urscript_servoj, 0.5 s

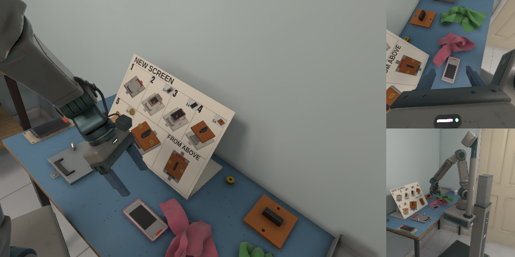R joints -51 5 -4 138 -44 56 -46, 346 121 166, 33 -50 -80, -82 -57 2, 76. Torso joints 476. Camera 171 -240 673, 52 56 -64, 80 -57 15
servoj([-0.8961, 0.0959, -0.0651, 2.4015, -0.7684, 0.9847, -0.8107])
rq_move(79)
set_torso([0.476])

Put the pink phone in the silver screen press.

servoj([-0.7103, 0.2614, -0.1566, 2.4234, -0.5381, 0.6454, -0.8060])
